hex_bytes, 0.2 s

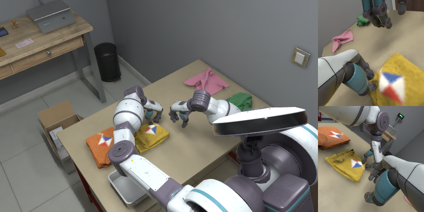R 47 1178 1064, -1 100 1, -68 -1 73, 40, tips 22 28 153, 30 88 155, 6 88 154. L -98 1283 1168, -10 99 -10, -88 -14 -46, 6, tips 22 -39 154, 30 -66 155, 5 -65 155. Base. Camera 1307, -4 70 71, 100 5 0

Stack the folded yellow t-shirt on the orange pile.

7C98438107FE7FF839A968008008008008008008008008007BA81A7E880A8077ADFFF8127707C97FE85B7DE80883F7EA800800800
